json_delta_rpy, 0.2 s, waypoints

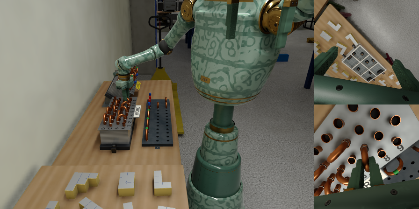R 319 -468 149, -1 0 -100, -89 -45 1, 12. L 412 416 636, 1 0 -100, -1 100 0, 110. Base. Camera 848 739 727, -47 -77 -43, -85 53 -2

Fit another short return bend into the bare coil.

{"right": {"position": {"x": -2.0, "y": 0.2, "z": -8.2}, "rotation": {"roll": 0.1, "pitch": 0.4, "yaw": 0.0}, "grip": 0.00}, "left": {"position": {"x": 2.1, "y": -2.6, "z": 0.6}, "rotation": {"roll": 0.1, "pitch": 0.1, "yaw": 0.0}}}
